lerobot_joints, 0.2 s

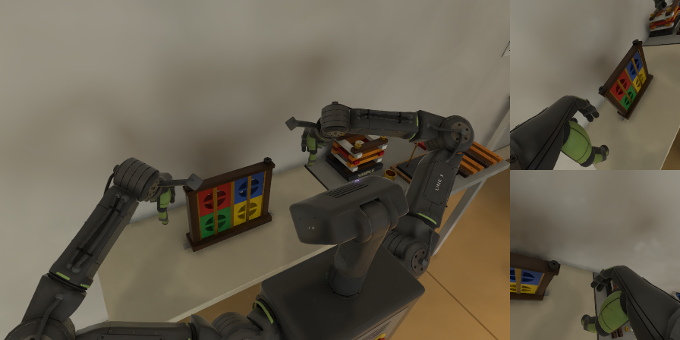R joints 147 47 -112 117 95 -92 88, 420 -217 1102, 1 0 -100, 90 -44 1, 52, tips 15 13 124, 24 80 125, 7 81 125, -10 40 66, -21 39 59. L joints 135 67 -96 116 106 -80 29, 393 232 1108, 0 -1 -100, -90 43 0, 53, tips 15 -13 124, 23 -80 125, 6 -81 126, -10 -40 66, -21 -39 60. Torso joints 318. Base. Camera -190 346 1736, 64 -40 -66, -49 -87 5
{"right_j1.pos": 146.6, "right_j2.pos": 47.1, "right_j3.pos": -112.1, "right_j4.pos": 116.6, "right_j5.pos": 94.6, "right_j6.pos": -92.4, "right_j7.pos": 87.6, "right_grip.pos": 54, "right_thumb_x.pos": 15.0, "right_thumb_y.pos": 13.3, "right_thumb_z.pos": 124.1, "right_index_x.pos": 23.8, "right_index_y.pos": 80.1, "right_index_z.pos": 125.0, "right_middle_x.pos": 6.5, "right_middle_y.pos": 80.6, "right_middle_z.pos": 125.0, "right_ring_x.pos": -9.7, "right_ring_y.pos": 40.3, "right_ring_z.pos": 65.9, "right_little_x.pos": -21.2, "right_little_y.pos": 39.3, "right_little_z.pos": 59.3, "left_j1.pos": 135.4, "left_j2.pos": 66.5, "left_j3.pos": -95.6, "left_j4.pos": 116.4, "left_j5.pos": 106.0, "left_j6.pos": -80.4, "left_j7.pos": 28.9, "left_grip.pos": 55, "left_thumb_x.pos": 14.9, "left_thumb_y.pos": -12.8, "left_thumb_z.pos": 124.0, "left_index_x.pos": 23.4, "left_index_y.pos": -80.3, "left_index_z.pos": 125.2, "left_middle_x.pos": 6.0, "left_middle_y.pos": -80.5, "left_middle_z.pos": 125.6, "left_ring_x.pos": -10.1, "left_ring_y.pos": -39.8, "left_ring_z.pos": 65.8, "left_little_x.pos": -21.4, "left_little_y.pos": -38.8, "left_little_z.pos": 59.7, "t1.pos": 318.2, "forward.pos": 0.0, "left.pos": 0.0, "turn_left.pos": 0.0}

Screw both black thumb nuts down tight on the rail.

{"right_j1.pos": 149.4, "right_j2.pos": 52.0, "right_j3.pos": -112.0, "right_j4.pos": 120.1, "right_j5.pos": 95.6, "right_j6.pos": -93.9, "right_j7.pos": 85.2, "right_grip.pos": 54, "right_thumb_x.pos": 14.7, "right_thumb_y.pos": 13.2, "right_thumb_z.pos": 123.8, "right_index_x.pos": 23.7, "right_index_y.pos": 80.1, "right_index_z.pos": 125.0, "right_middle_x.pos": 6.0, "right_middle_y.pos": 81.1, "right_middle_z.pos": 124.9, "right_ring_x.pos": -9.8, "right_ring_y.pos": 40.3, "right_ring_z.pos": 65.8, "right_little_x.pos": -20.8, "right_little_y.pos": 39.5, "right_little_z.pos": 58.6, "left_j1.pos": 135.3, "left_j2.pos": 66.5, "left_j3.pos": -95.7, "left_j4.pos": 116.4, "left_j5.pos": 106.0, "left_j6.pos": -80.4, "left_j7.pos": 28.9, "left_grip.pos": 55, "left_thumb_x.pos": 14.7, "left_thumb_y.pos": -12.9, "left_thumb_z.pos": 124.0, "left_index_x.pos": 23.7, "left_index_y.pos": -81.1, "left_index_z.pos": 125.2, "left_middle_x.pos": 6.0, "left_middle_y.pos": -80.7, "left_middle_z.pos": 125.6, "left_ring_x.pos": -10.2, "left_ring_y.pos": -39.9, "left_ring_z.pos": 65.8, "left_little_x.pos": -20.4, "left_little_y.pos": -39.3, "left_little_z.pos": 59.3, "t1.pos": 318.2, "forward.pos": -0.1, "left.pos": 0.0, "turn_left.pos": 0.0}
